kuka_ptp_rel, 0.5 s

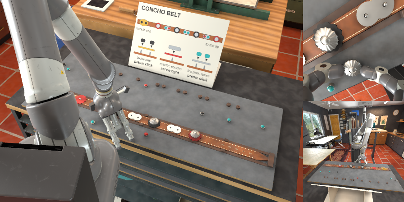R joints -30 37 -34 138 57 25 74, 406 -14 20, 0 0 -100, -77 -64 0, 28, tips 0 -28 158, 30 116 165, 0 23 160, -30 120 161. Torso joints 829. Base. Camera -344 -231 958, 69 5 -73, 7 -100 1

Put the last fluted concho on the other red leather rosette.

PTP_REL {A1 -4.10, A2 -2.63, A3 -4.71, A4 0.52, A5 -6.34, A6 2.90, A7 3.96}
GRIP(12.8)
SET_thumb({thumb_x 0.0, thumb_y 1.2, thumb_z -0.6})
SET_index({index_x 0.0, index_y -6.4, index_z 4.5})
SET_middle({middle_x 0.0, middle_y -2.4, middle_z -0.3})
SET_ring({ring_x 0.0, ring_y -11.4, ring_z 7.4})
